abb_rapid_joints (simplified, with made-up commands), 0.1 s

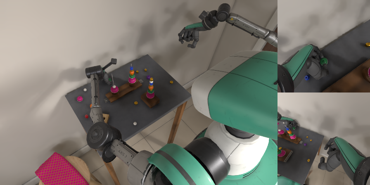R joints 92 79 -65 109 -85 69 -140, 516 -274 208, -13 41 -90, 99 0 -14, 17, tips 17 24 106, 17 69 108, 7 44 74, -10 40 66, -21 39 60. L joints 78 19 -61 51 67 -58 21, 707 82 5, -17 -28 -94, -98 17 13, 12, tips 17 -27 107, 17 -65 108, 6 -43 71, -10 -40 63, -21 -39 56. Torso joints 190. Base. Camera 39 348 841, 48 -34 -81, -59 -81 -1
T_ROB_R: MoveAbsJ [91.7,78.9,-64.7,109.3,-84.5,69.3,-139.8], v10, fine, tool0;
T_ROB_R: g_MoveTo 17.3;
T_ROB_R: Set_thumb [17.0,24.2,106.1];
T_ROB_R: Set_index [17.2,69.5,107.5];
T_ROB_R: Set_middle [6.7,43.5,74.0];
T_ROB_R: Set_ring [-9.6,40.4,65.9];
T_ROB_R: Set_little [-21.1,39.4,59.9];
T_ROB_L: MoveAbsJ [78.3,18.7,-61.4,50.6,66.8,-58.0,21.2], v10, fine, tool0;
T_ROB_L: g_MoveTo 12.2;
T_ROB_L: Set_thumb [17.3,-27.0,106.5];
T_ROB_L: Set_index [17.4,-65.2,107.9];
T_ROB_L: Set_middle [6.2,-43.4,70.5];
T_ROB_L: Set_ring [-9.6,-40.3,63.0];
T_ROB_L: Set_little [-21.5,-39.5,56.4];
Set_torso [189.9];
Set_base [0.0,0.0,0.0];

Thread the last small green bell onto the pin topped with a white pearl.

T_ROB_R: g_MoveTo 17.1;
T_ROB_R: Set_thumb [16.9,24.2,106.1];
T_ROB_R: Set_index [16.4,69.8,107.5];
T_ROB_R: Set_middle [6.7,43.5,73.5];
T_ROB_R: Set_ring [-9.7,40.4,65.6];
T_ROB_R: Set_little [-20.9,39.5,60.0];
T_ROB_L: MoveAbsJ [79.3,20.8,-61.0,56.1,65.8,-61.1,25.3], v300, fine, tool0;
T_ROB_L: g_MoveTo 9.1;
T_ROB_L: Set_thumb [17.3,-28.0,105.5];
T_ROB_L: Set_index [17.6,-61.5,106.6];
T_ROB_L: Set_middle [6.2,-43.4,68.4];
T_ROB_L: Set_ring [-9.6,-40.4,61.5];
T_ROB_L: Set_little [-21.5,-40.5,54.4];
Set_base [0.2,0.0,0.0];
